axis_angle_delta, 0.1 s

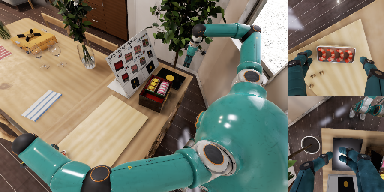R 429 -339 144, -1 0 -100, -24 97 0, 13, tips 0 -16 145, 12 15 147, -12 15 147. L 558 568 64, -1 -1 -100, 92 -39 0, 123, tips 0 71 145, 12 -69 147, -12 -69 147. Base. Camera 184 463 777, 36 -49 -79, -77 -64 4

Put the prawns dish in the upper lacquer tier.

right gripper: 1.3; thumb: 0.0 0.0 0.0; index: 0.0 0.0 0.0; middle: 0.0 0.0 0.0
left position: 0.0 0.0 -1.5; gripper: 12.2; thumb: 0.0 0.0 0.0; index: 0.0 0.0 0.0; middle: 0.0 0.0 0.0
base: 0.0 0.0 0.0
